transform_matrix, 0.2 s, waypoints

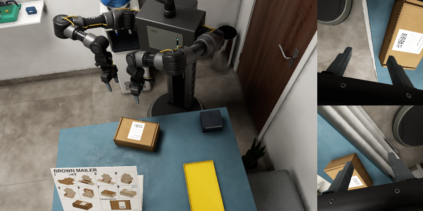R 414 -228 212, 14 13 -98, -99 -1 -14, 70. L 428 -48 207, 11 1 -99, 98 15 11, 70. Base. Camera 1152 493 1489, -46 -27 -84, -40 91 -7
right matrix: 0.026 -0.990 0.141 0.414 -0.991 -0.007 0.133 -0.228 -0.131 -0.143 -0.981 0.212; gripper: 0.070
left matrix: -0.151 0.983 0.106 0.428 0.989 0.150 0.014 -0.048 -0.002 0.107 -0.994 0.207; gripper: 0.070
base: 0.000 0.000 0.000

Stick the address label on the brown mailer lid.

done
